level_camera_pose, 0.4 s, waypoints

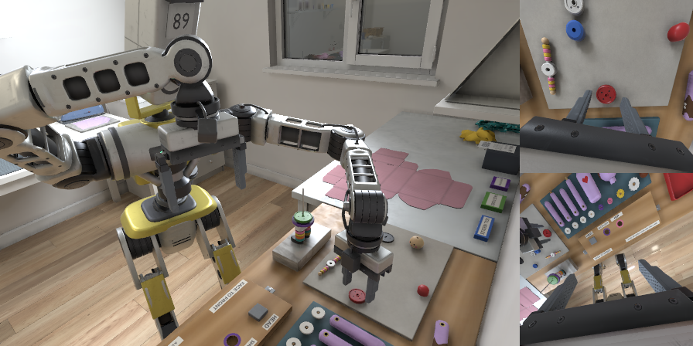R -100 263 463, 0 100 0, -85 0 -53, 110. L 183 550 516, 0 100 0, 57 0 -82, 51. Base. Camera 1369, -3 45 89, 100 6 0
R475566366500600500415500447110 L546638379500600500557500418051 B500500500

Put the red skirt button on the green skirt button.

L546642379500600500557500418051
